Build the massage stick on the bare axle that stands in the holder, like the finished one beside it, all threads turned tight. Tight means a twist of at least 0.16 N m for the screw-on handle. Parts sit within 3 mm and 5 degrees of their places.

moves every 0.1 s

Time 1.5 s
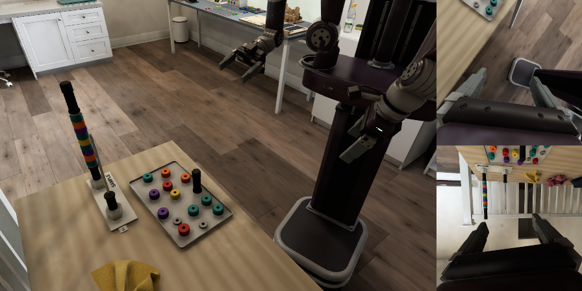C536 R513591487432534435572518433094e561504522 L587604398471591528546488588094e636500416

R501499500 L501499500
B503501500
B512505500
L501500499 B525511500
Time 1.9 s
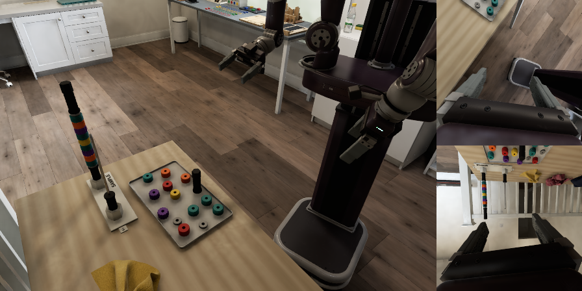C536 R512591485432533435572517433094e561504519 L586604396471592527546489588094e635500414

B536516500
B546520500
B552522501
B556524501
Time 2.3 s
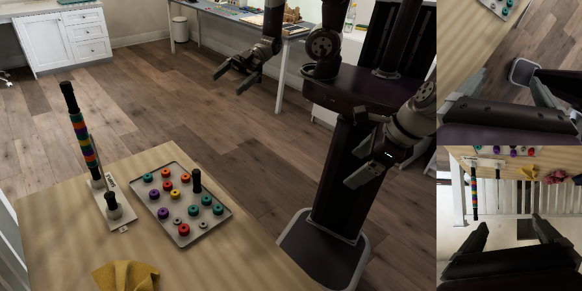C536 R507591462432534435572518433094e556504499 L581605373471591528546488588094e630500394

B557524500
B556524500
B551522500
B544519500
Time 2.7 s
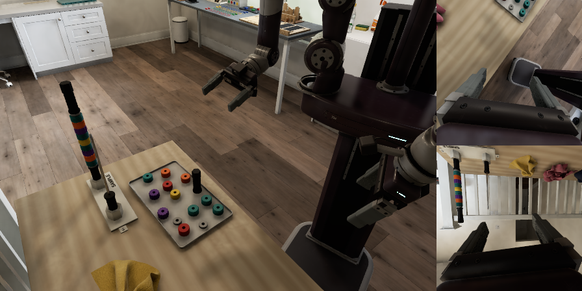C536 R500591437432534435572518433094e549504475 L574605348471591528546488588094e624500369

B535515500
B525510501
B512505500
hold
